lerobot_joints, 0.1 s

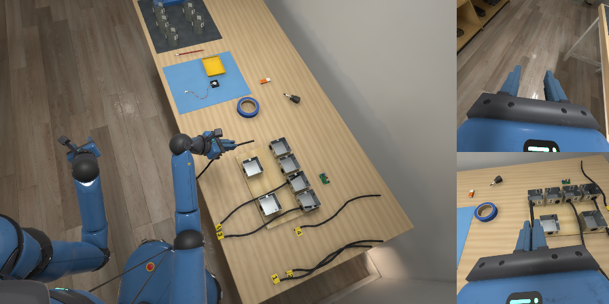R joints -38 41 79 -54 -96 -128, 666 12 201, 65 -51 -56, -57 -82 9, 7. L joints 29 -5 141 -29 -87 -156, 377 506 162, 35 74 -57, 91 -42 0, 48. Torso joints 586. Base. Camera 278 -146 1048, 38 17 -91, 51 -86 6
{"right_j1.pos": -37.8, "right_j2.pos": 40.8, "right_j3.pos": 79.2, "right_j4.pos": -54.1, "right_j5.pos": -96.1, "right_j6.pos": -128.2, "right_grip.pos": 7, "left_j1.pos": 29.4, "left_j2.pos": -4.8, "left_j3.pos": 141.1, "left_j4.pos": -28.6, "left_j5.pos": -87.2, "left_j6.pos": -156.1, "left_grip.pos": 51, "t1.pos": 585.9, "forward.pos": 0.0, "left.pos": 0.0, "turn_left.pos": 0.0}

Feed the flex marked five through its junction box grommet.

{"right_j1.pos": -35.6, "right_j2.pos": 39.2, "right_j3.pos": 74.5, "right_j4.pos": -52.6, "right_j5.pos": -90.8, "right_j6.pos": -124.3, "right_grip.pos": 0, "left_j1.pos": 29.4, "left_j2.pos": -4.8, "left_j3.pos": 141.1, "left_j4.pos": -28.6, "left_j5.pos": -87.2, "left_j6.pos": -156.1, "left_grip.pos": 51, "t1.pos": 586.0, "forward.pos": 0.2, "left.pos": -0.2, "turn_left.pos": 0.0}
